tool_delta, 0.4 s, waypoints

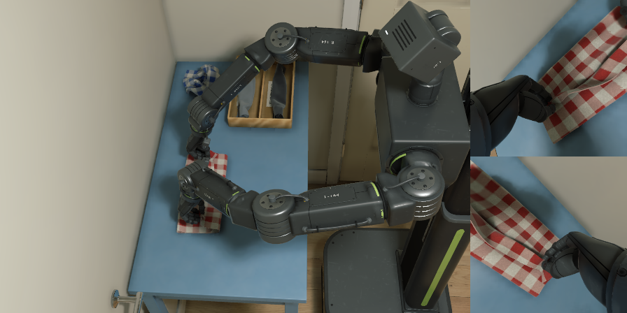R -192 1334 1016, 43 90 -4, -90 43 7, 0, tips 14 38 102, 18 48 105, 3 46 104, -10 43 102, -23 45 92. L -203 1333 818, 44 90 -4, 89 -44 -8, 0, tips 14 -38 102, 17 -51 105, 4 -49 104, -11 -46 103, -23 -47 92. Base. Camera 2154, -6 79 60, 100 8 0

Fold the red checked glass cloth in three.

R499523500503500500500t501510495i499491497m500499499r500501500l500501500 L500478500t500491496i500509497m500503499r500500500l500499500 B500500500
